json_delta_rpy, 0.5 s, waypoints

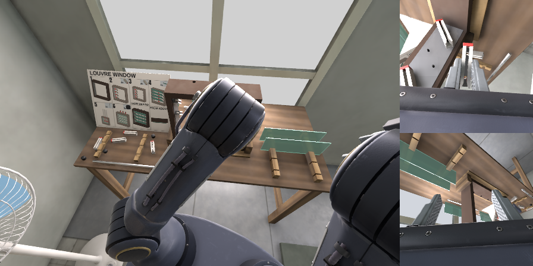R 425 -244 377, 22 38 -90, -87 50 0, 81. L 442 270 149, 10 64 -77, -91 -25 -32, 15. Base. Camera 42 29 750, 57 24 -78, 39 -92 0

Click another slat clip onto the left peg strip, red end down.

{"left": {"position": {"x": 51.9, "y": 3.0, "z": 0.2}, "rotation": {"roll": 14.7, "pitch": -11.6, "yaw": 7.5}, "grip": 0.00}, "base": {"forward": 0.0, "left": -0.1, "turn_left": 0.0}}
